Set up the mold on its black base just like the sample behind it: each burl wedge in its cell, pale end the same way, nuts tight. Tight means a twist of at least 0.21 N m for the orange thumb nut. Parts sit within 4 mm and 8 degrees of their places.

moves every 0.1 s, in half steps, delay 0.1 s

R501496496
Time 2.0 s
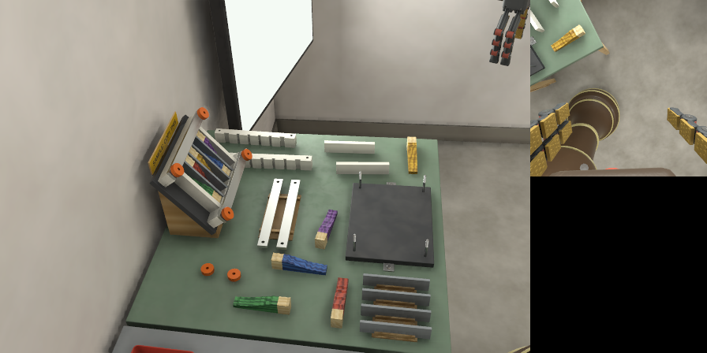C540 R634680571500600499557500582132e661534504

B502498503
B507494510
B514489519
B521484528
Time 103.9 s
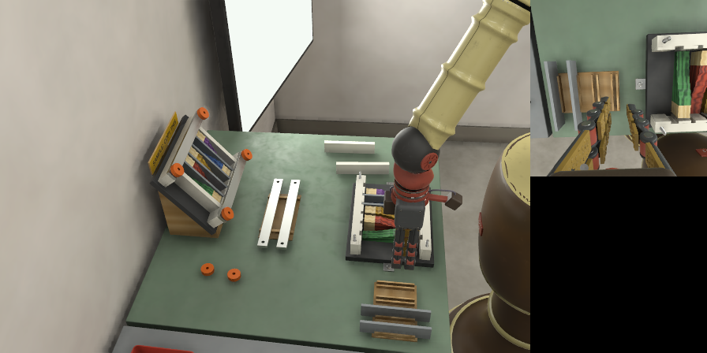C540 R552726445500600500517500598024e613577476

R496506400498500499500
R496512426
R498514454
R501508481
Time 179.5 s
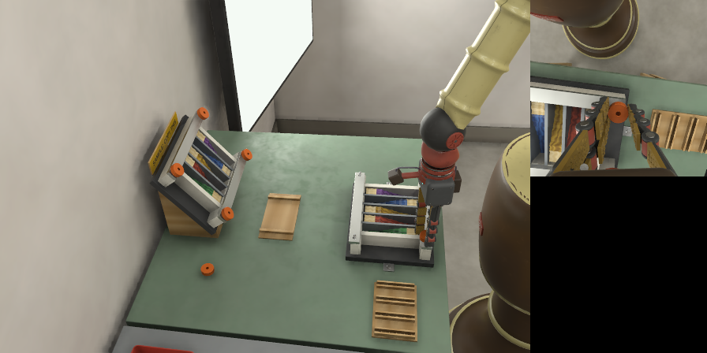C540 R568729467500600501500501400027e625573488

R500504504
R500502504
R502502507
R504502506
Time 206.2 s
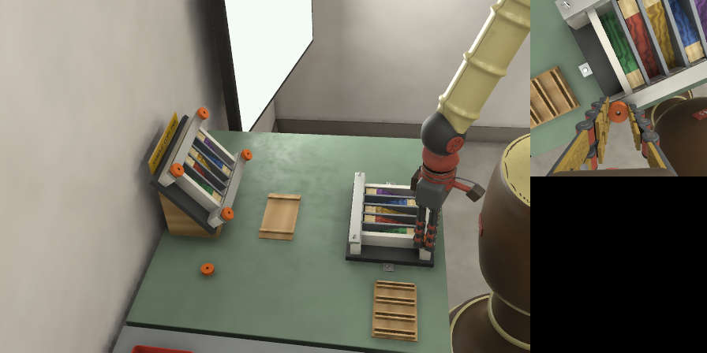C540 R570732468500600499571501571027e623574487

R501498503500614500500
R501498503500614500500
R502500501500614500500
R501500503501614498500
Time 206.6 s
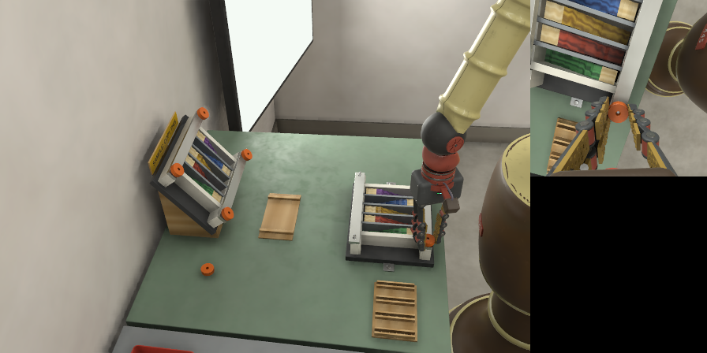C540 R570732468499600499600501496027e623573487

R499500502499614497500
R499498502500616500500
R499498502500610500514
R500498500500578500509
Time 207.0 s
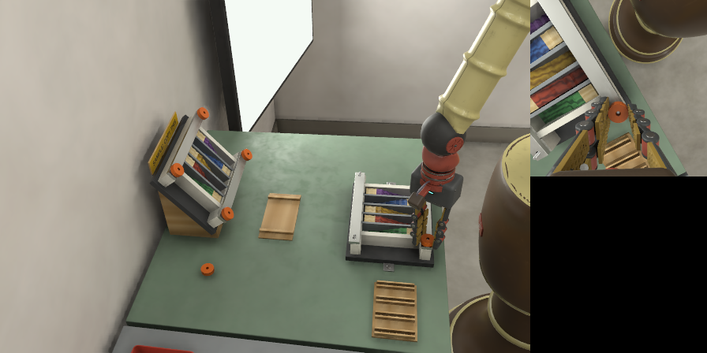C540 R569732467499600499565500424027e622573487

R502498501500542500500
R502498501500516500500
hold
R502496501500500500500
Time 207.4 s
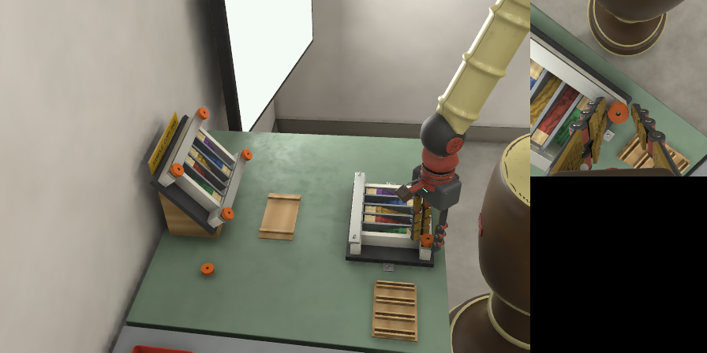C540 R569732467499600500549500413036e622574487

hold
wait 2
R502496501499456502500
R500496500499410502500
R501496503500388500500
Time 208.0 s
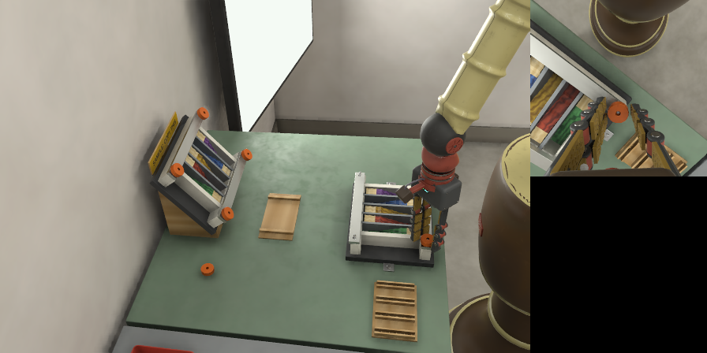C540 R569732467499600499558500419036e622574487

R501498503500388500500
R501498503500388500500
R503496503499388502500
R504496501499388502500
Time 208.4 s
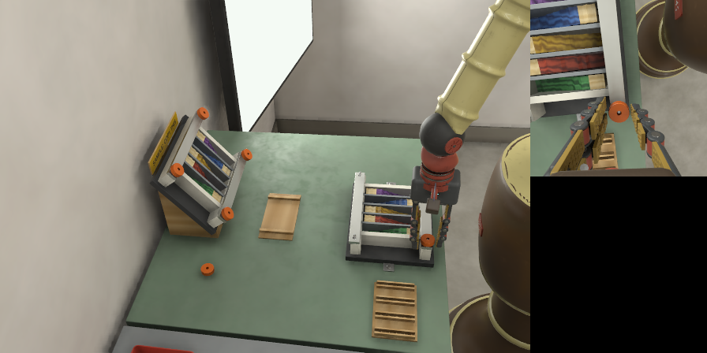C540 R569732468500600499600500497036e622574487

R504496501500388500500
R504496501502386501500
R502496501499386502500
R504496501500388500500
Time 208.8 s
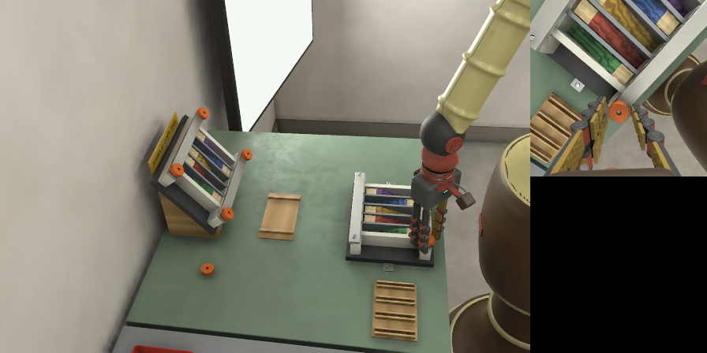C540 R570732468500600499570501571036e623573487

R502498501500388500500
R502498501500388500500
R501498503499388502500
R501498503499388502500
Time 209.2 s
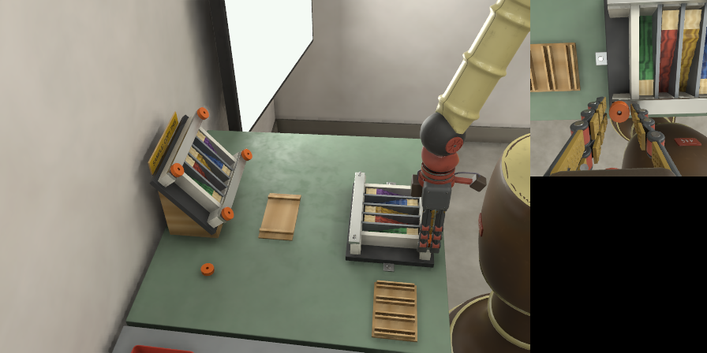C540 R569732468501600499507501600036e622574487

R503498503499388502500
R502498501502388501500
R502498501502388501500
R502498501500388500500
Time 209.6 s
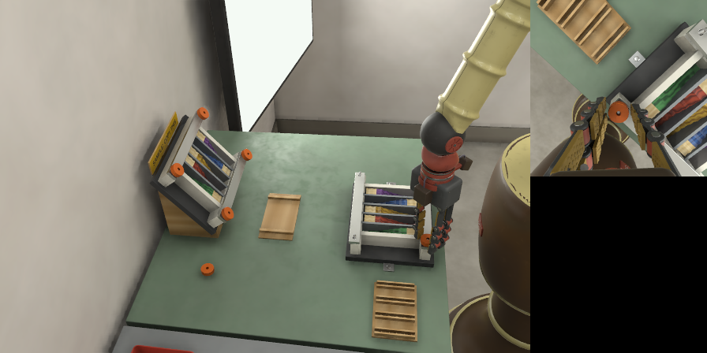C540 R569732468501600500425501566036e622574487

R502496501499388502500
R501496503499388502500
R503496503499394502488
R503498503500424500500
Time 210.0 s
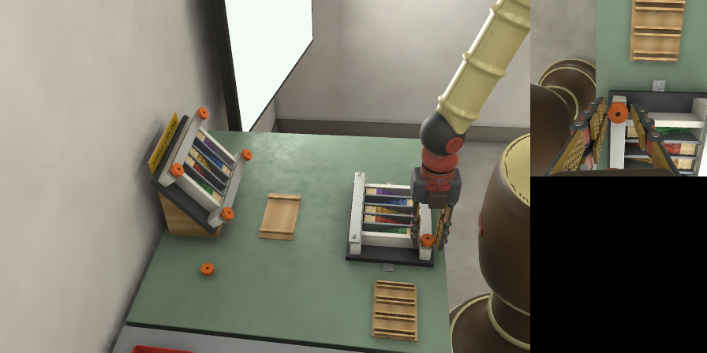C540 R568732468500600500400500491036e623574487

R502496501500458500500
R502496501500482500500
hold
hold
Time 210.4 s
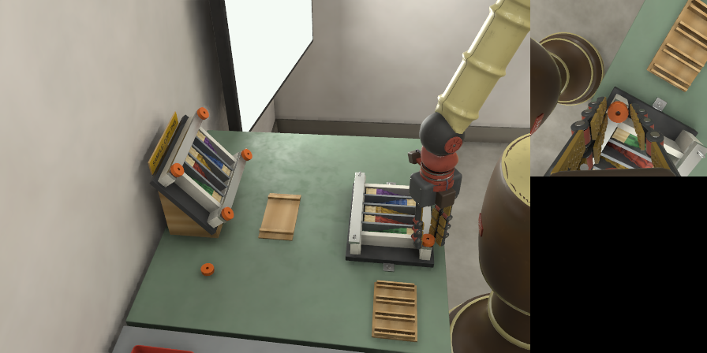C540 R568732468500600500407500463033e622574487

R502498501500500500493
hold
hold
R502498501500546500500
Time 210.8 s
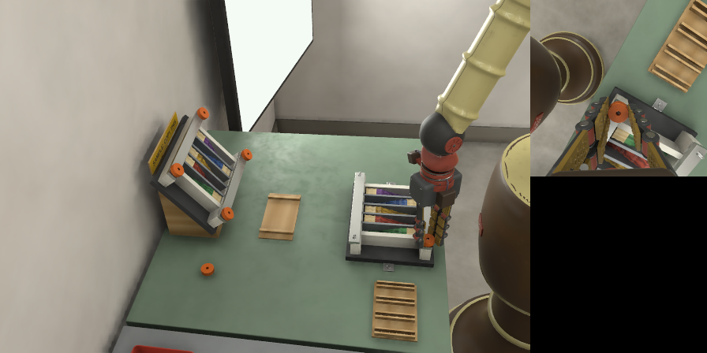C540 R568732468500600500407500462027e622574487

R502498501500592500500
R502498501500612500500
R504498501500612500500
R504498501500612500500
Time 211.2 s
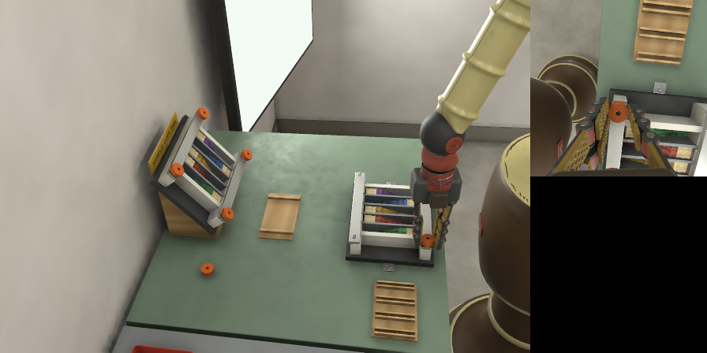C540 R568732468500600500403500524027e622574487

R504498501500612500500
R504498501500612500500
R504498501498612499500
R504498501498614499500
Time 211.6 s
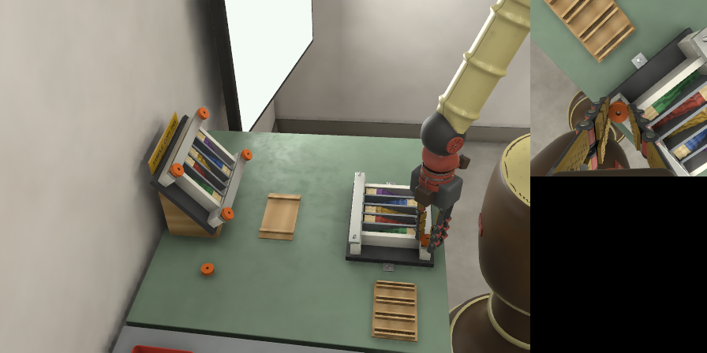C540 R569732468500600500451501587027e623574487

R504498501498614499500
R501498503498612499500
R501498503498608499500
R501498503498584499500
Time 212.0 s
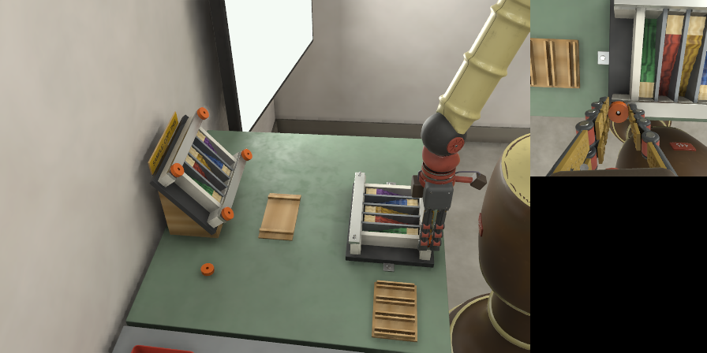C540 R569732468500600499529501596027e622574487

R501498503500500500500
hold
hold
hold
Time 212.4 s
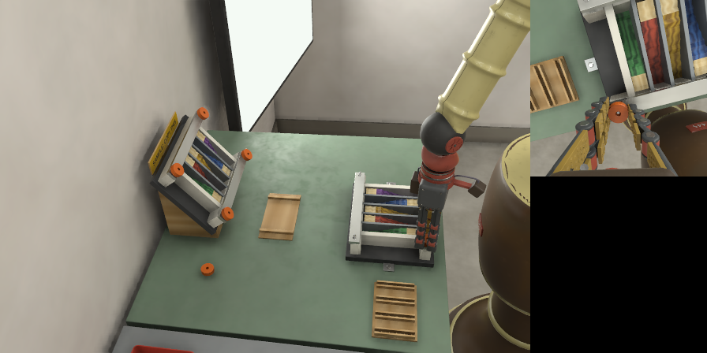C540 R569732468500600499539501592027e622574487

hold
R504496501500506500500
R504496501500546500500
R504498500500594500500
R503496499500618500500
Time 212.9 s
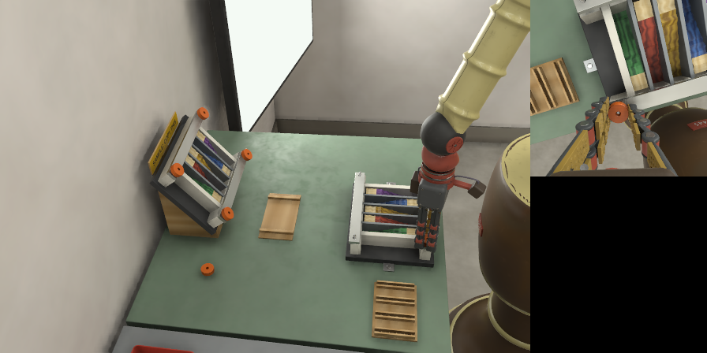C540 R570732468500600499557501582028e623574487

R500496500500614500504
R500496500500574500500
hold
R501496503499508502500
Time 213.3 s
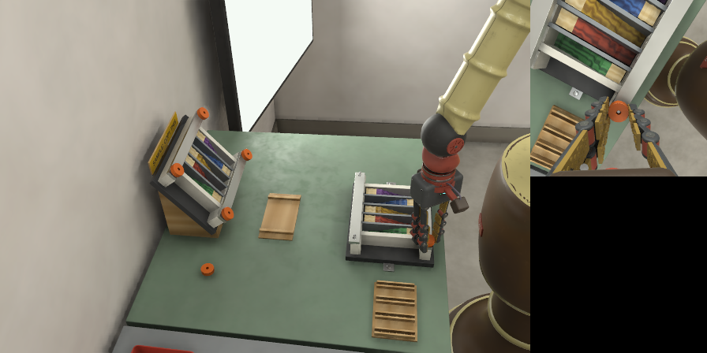C540 R570732468500600499594501533027e622574487

hold
hold
hold
R501496503500504500515
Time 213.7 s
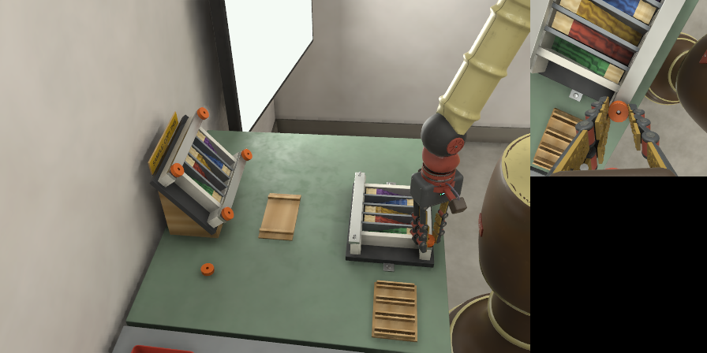C540 R570732468499600499595501532027e622574487

R501496503500502500509
hold
hold
hold
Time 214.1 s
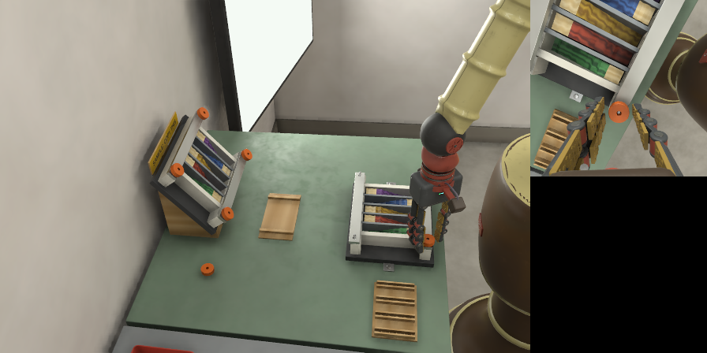C540 R569732468500600499595501531042e622574487

hold
hold
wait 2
R502482501500500500512
R494468500500498500500
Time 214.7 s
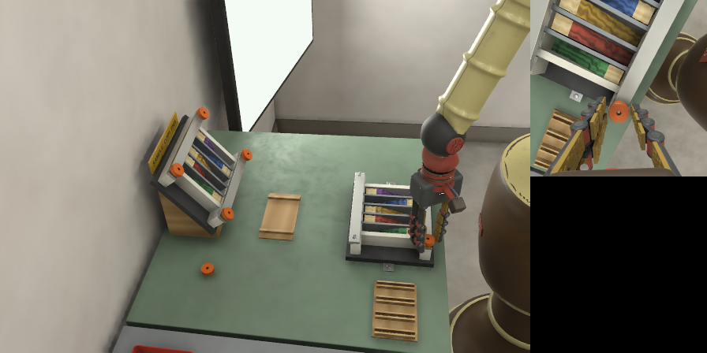C540 R570732468500600499595501531037e623573487

R464462499499488502500
R430468499500476500500
R399478500501464498500
R380486501500458500500
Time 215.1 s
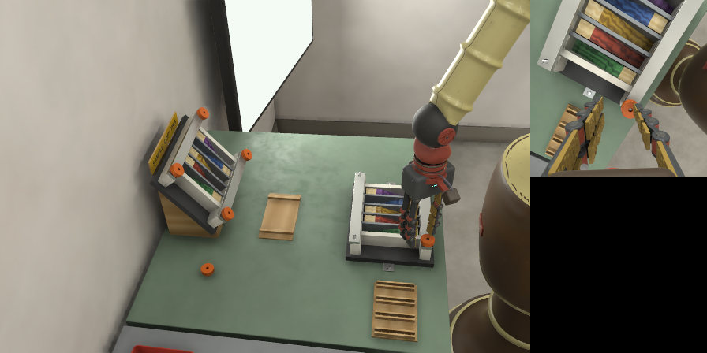C540 R559725467500600499591501542049e618573487

R374492505499456502500
R376490506499454502500
R379494507499454502500
R380498505501454503500
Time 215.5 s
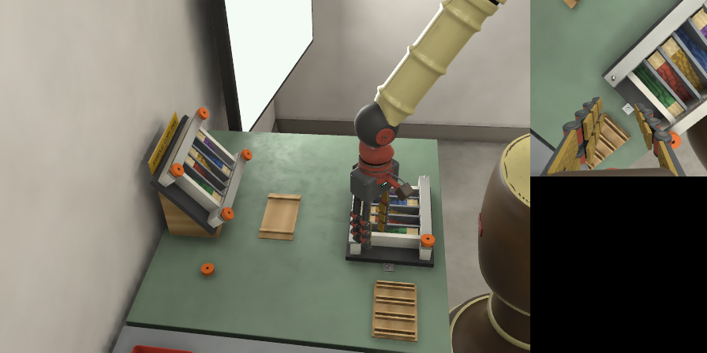C540 R532723468501600498572500569049e601580486

R379502503501456503500
R376502499501456503500
R376500499499454502500
R380498501499454504500
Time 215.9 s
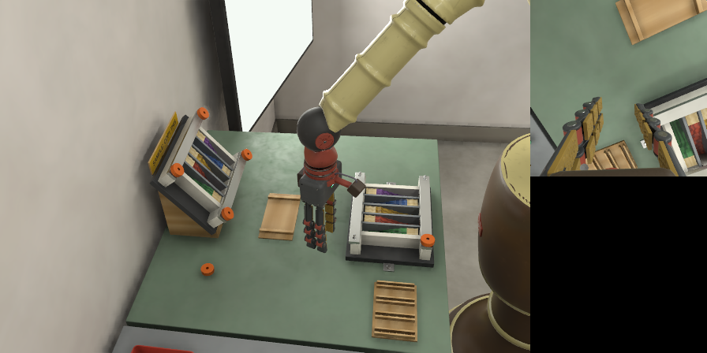C540 R506724468502600499546500589049e584591484

R383494502499456504500
R387494504500456504500
R382494502500454504500
R378498500501454503500
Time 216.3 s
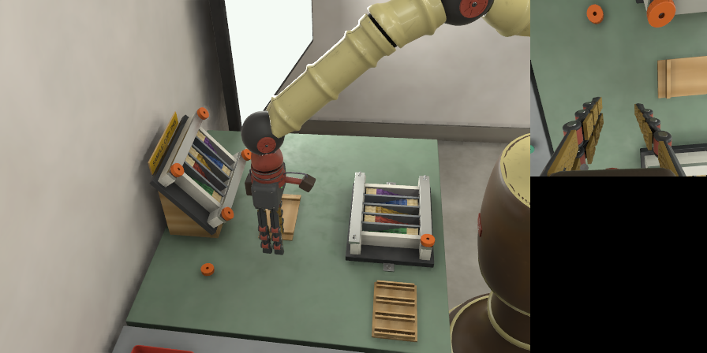C540 R481724468501600499514501599049e569605483

R382504500499458502500
R392510501499460502500
R408522501499462504500
R423540498500466504500
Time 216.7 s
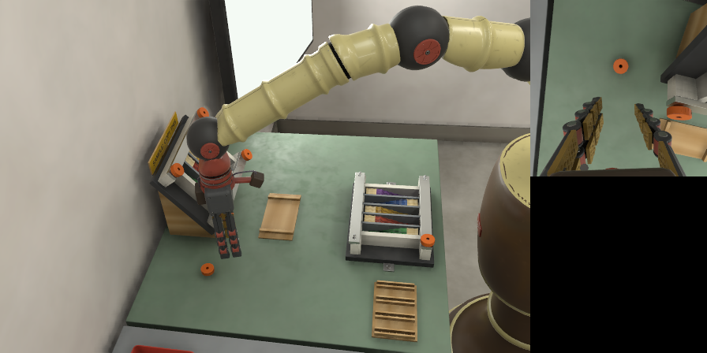C540 R456726468502600499483501599049e553627483

R449546498500474504500
R475536497499484504500
R494516500499492504500
R504502501
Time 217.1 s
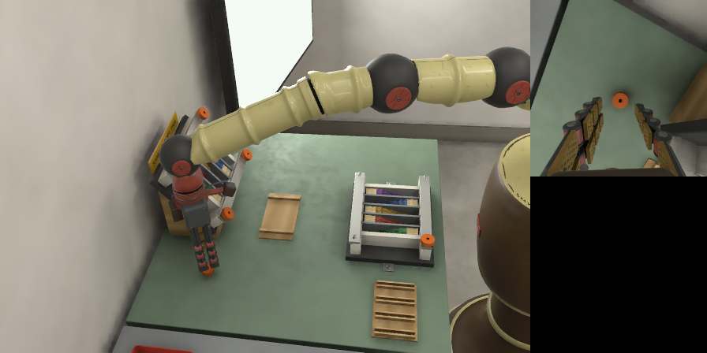C540 R445735467501600499467501594049e548641482

hold
hold
hold
hold
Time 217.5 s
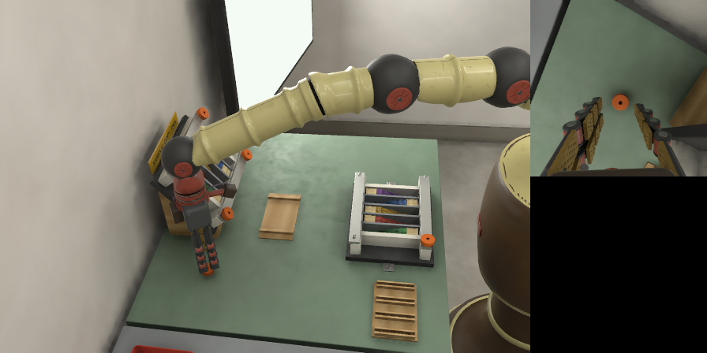C540 R446735467501600499466501594049e548641482

R502510505
R501526509
R503540508
R506540502500500500500
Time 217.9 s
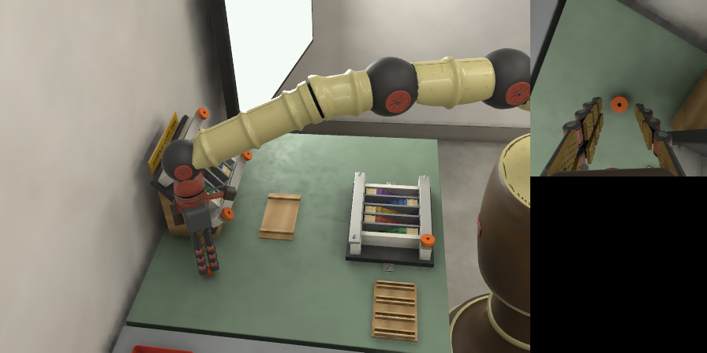C540 R445739468501600499466501594049e547644483

R506532500
R504518501
R503504503
hold
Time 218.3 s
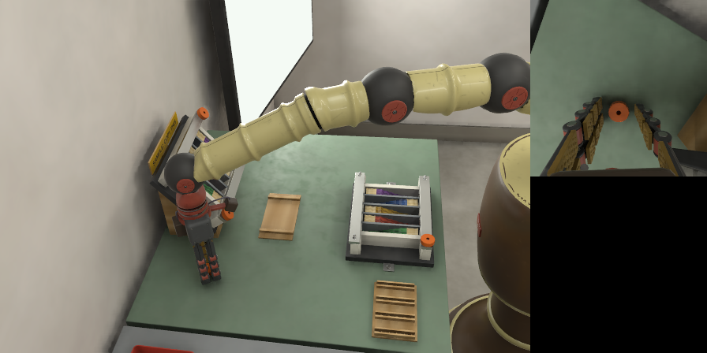C540 R445746468501600500466501594049e546647482

hold
R504496501500500500469
R504496501
hold
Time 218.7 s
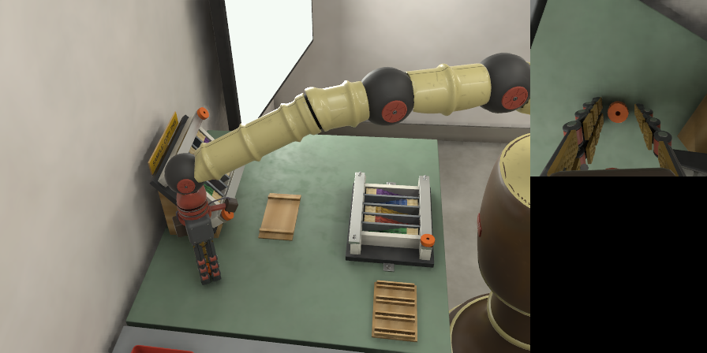C540 R445746468501600500466501594049e546648482

hold
hold
hold
hold
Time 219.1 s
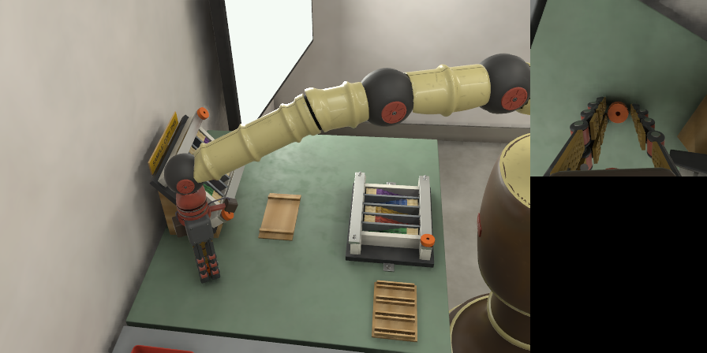C540 R445746468501600500466501594033e546648482

hold
hold
hold
hold
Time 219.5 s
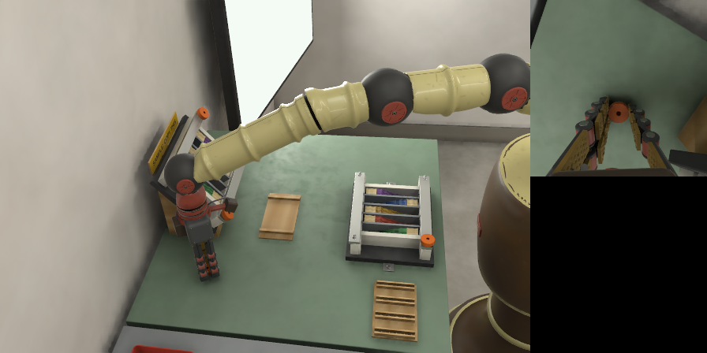C540 R445746468501600500466501594028e546648482

hold
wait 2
R506496500
hold
hold
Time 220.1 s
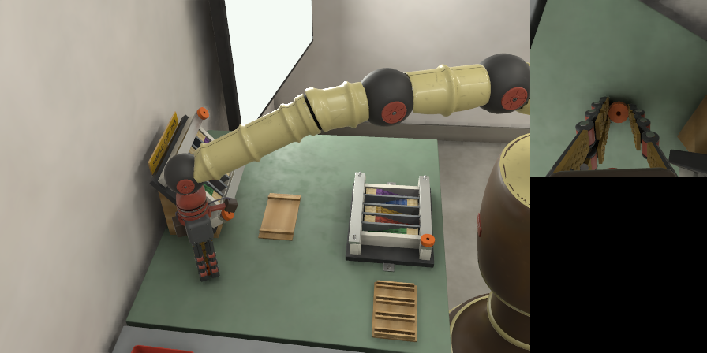C540 R445746468501600500466501594027e546647482

R506496502
hold
R506492502
R506476500500494500500
R508454501500484500500
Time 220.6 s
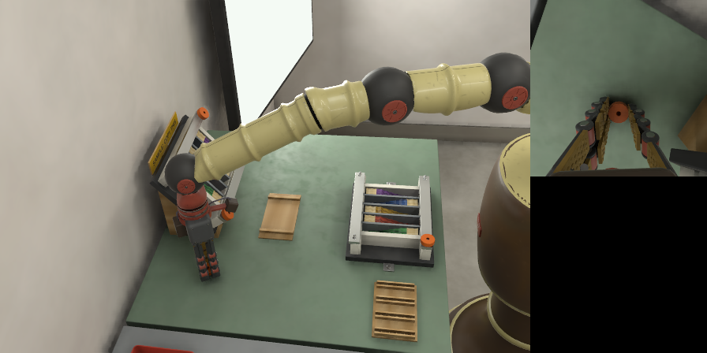C540 R446745468501600500465501594027e547646482

R518424503500458500500
R533406508500434500500
R554414510500424500500
R574438509500426500500
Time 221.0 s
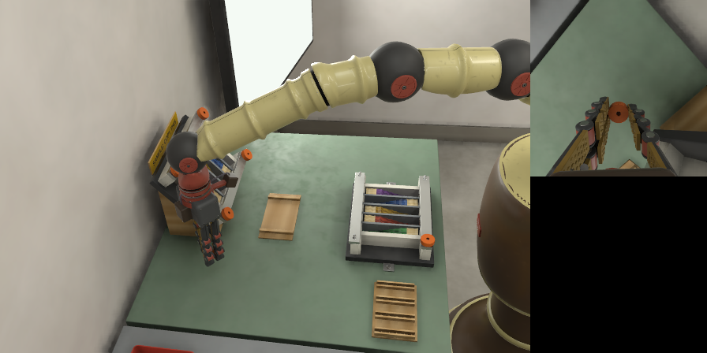C540 R451729469500600500430500572027e553628483

R590462507501424498500
R604478508501416498500
R617492508501410498500
R618496511501408498500
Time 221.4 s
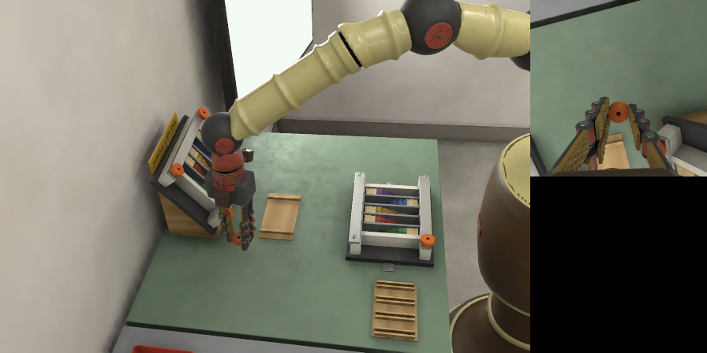C540 R469724470500600500404500528027e563612484

R616494510501408498500
R618494511501406498500
R620494512501406498500
R620494512501406498500
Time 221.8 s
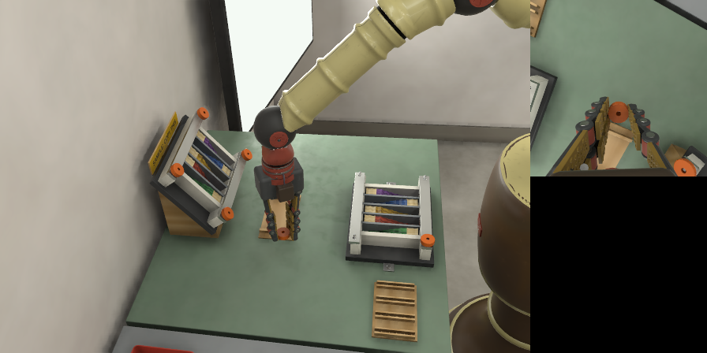C540 R496724472499600501411499454027e582592486

R620496512501408498500
R620498512501408498500
R610498510501416496500
R590500507500432496500
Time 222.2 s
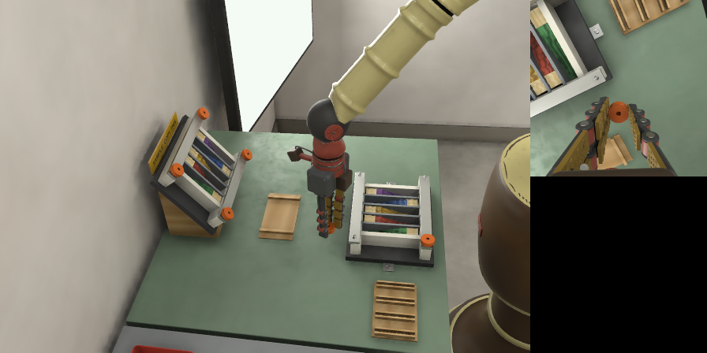C540 R521724474498600501458500409027e598582488

R563504503499452497500
R540510502501472498500
R523510502501484498500
Re503510499
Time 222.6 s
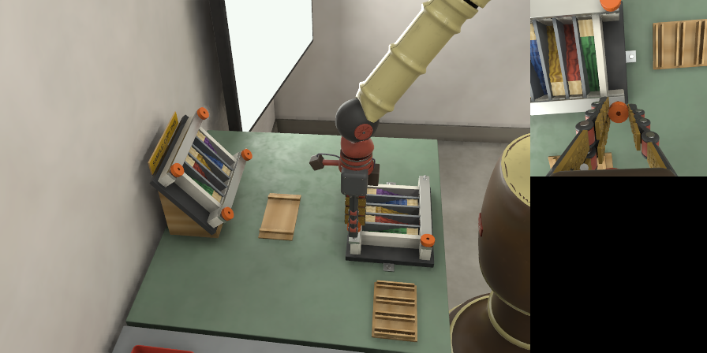C540 R530726474500600501482501402027e602581488

hold
hold
hold
hold
